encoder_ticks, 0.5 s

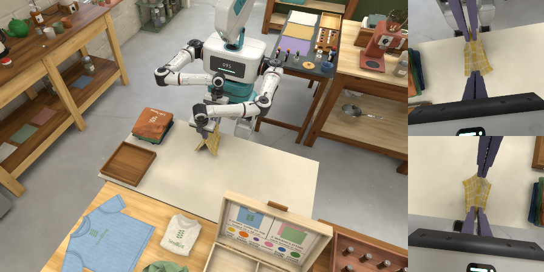R joints 89 11 -85 118 -103 98 103, 358 13 953, 26 1 -97, 4 -100 0, 9. L joints 88 7 -83 63 -81 104 -119, 473 16 952, -26 -1 -96, -3 100 0, 2. Torso joints 355. Base. Camera 1292 377 2018, -59 -26 -76, -41 91 0
3061,2175,1084,3386,876,3167,3217,9,3053,2122,1109,2770,1123,3226,690,2,355,0,0,2048

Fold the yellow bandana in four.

3123,2175,1103,3377,944,3167,3214,6,3112,2120,1080,2760,1185,3233,690,0,355,0,0,2048
